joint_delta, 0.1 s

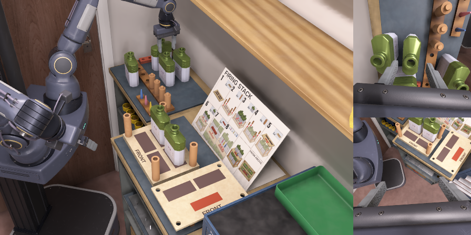R joints -9 -3 -33 81 13 100 -102, 349 -338 440, 10 54 -84, 98 -18 0, 110. L joints 27 25 -14 79 -11 64 -88, 419 529 206, 0 0 -100, -80 -61 0, 58. Torso joints 567. Base. Camera 789 -1114 1300, -14 73 -67, 98 20 1

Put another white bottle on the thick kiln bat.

L511509499496503491491500 B500500500
